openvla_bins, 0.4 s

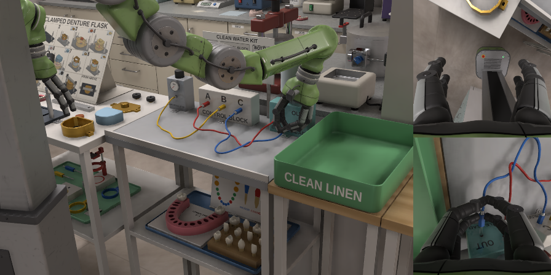R 220 -26 1381, -26 84 48, -82 -45 36, 0, tips 18 4 143, 18 11 147, -18 10 145, -18 -11 145. L -447 -80 1390, 5 91 41, 97 5 -22, 126, tips 18 74 147, 18 -74 147, -18 -74 147, -18 74 147. Base. Camera 1459, -5 -91 -41

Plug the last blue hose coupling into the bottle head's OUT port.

135 123 137 129 133 128 1 128 128 128 128 128 128 128 128 128 128 128 128 128 128 128 128 128 128 255 128 128 128 128 128 128 128 128 128 128 128 128 128 128 128
